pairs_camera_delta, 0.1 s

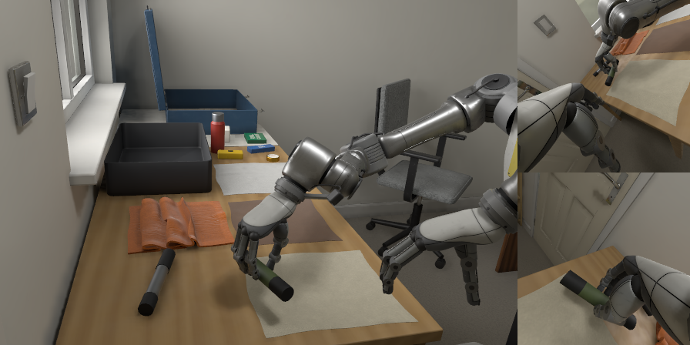R 5 187 828, -8 94 34, -83 13 -55, 24, tips 15 29 134, 25 68 135, 7 69 136, -11 67 131. L 263 174 649, -5 93 35, 96 14 -23, 104, tips 9 10 133, 25 -112 135, 6 -113 135, -11 -113 131. Base. Camera 551, 5 -93 -36

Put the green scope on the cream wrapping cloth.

R: position x=+29 y=-6 z=+8 rotation rx=-0.1 ry=+3.5 rz=+0.8 grip=-14 thumb thumb_x=+2 thumb_y=+23 thumb_z=-7 index index_x=-2 index_y=-12 index_z=-4 middle middle_x=+0 middle_y=-6 middle_z=-2 ring ring_x=+0 ring_y=-3 ring_z=-1 | L: position x=+12 y=+2 z=+6 rotation rx=+0.2 ry=+7.9 rz=+3.1 | base forward=+0 left=+0 turn_left=+0.0
